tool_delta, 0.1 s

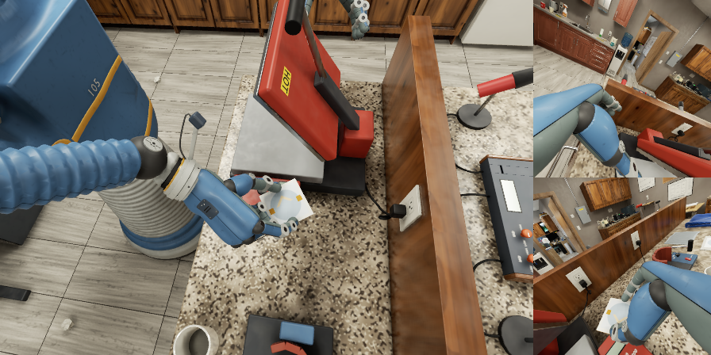R -7 624 254, 64 68 35, 39 9 -91, 43, tips 27 27 198, 27 120 200, 11 72 101, -19 68 90. L 147 525 751, 0 54 -84, -99 -13 -9, 154, tips 26 17 196, 37 -167 199, 7 -168 200, -22 -169 194. Camera 781, -6 88 47, 100 7 0

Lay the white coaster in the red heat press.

R517424515506497492485t500509499i501490499m500500500r500499500 L500500500500500500500
